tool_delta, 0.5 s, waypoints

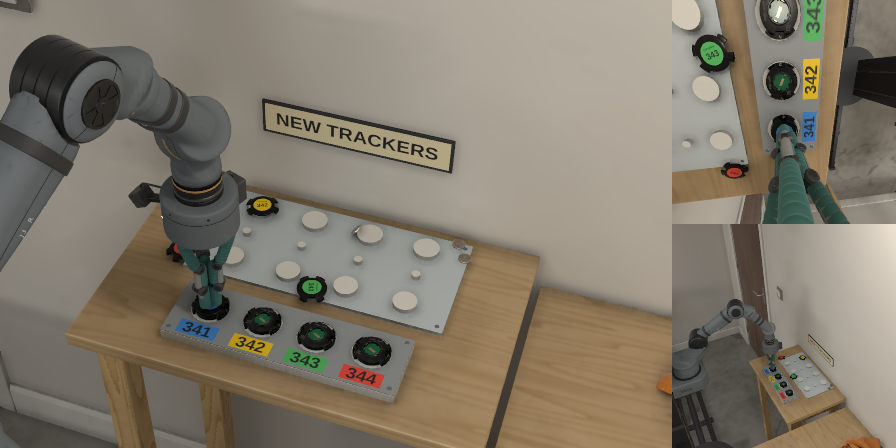R -166 1069 980, 0 100 -1, 35 -1 -94, 2. Base. Camera 1104, 1 69 73, 100 -1 0

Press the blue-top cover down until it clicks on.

R500500514500500500498
